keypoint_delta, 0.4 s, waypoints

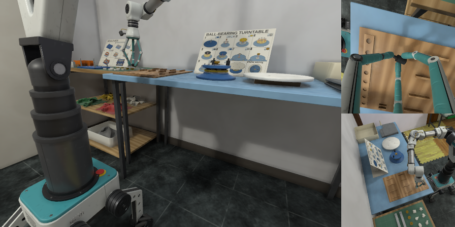R -234 43 1048, -7 100 1, 75 4 66, 20, tips 0 -18 198, 11 9 200, -14 8 201. Base. Camera 879, 1 33 94, 100 -2 0

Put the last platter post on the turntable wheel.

R643489442433474524419490475t500501500i488497496m512498496 B500500500
